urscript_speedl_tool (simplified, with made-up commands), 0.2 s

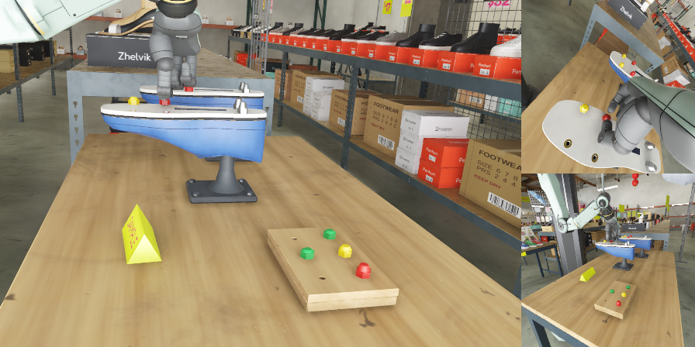R -159 133 850, 1 99 -14, -8 14 99, 8, tips 23 37 128, 24 76 131, 8 52 89, -13 48 79. Base. Camera 297, 2 29 96, 100 -6 0

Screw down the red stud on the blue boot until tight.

speedl(in_tool([0.001, 0.001, 0.006, 0.00, 0.00, 0.01]), a=5)
rq_move(243)
set_thumb([0.000, 0.012, 0.000])
set_index([0.000, -0.017, 0.000])
set_middle([0.000, 0.000, 0.000])
set_ring([0.000, 0.000, 0.000])
set_base([0.000, 0.000, 0.00])
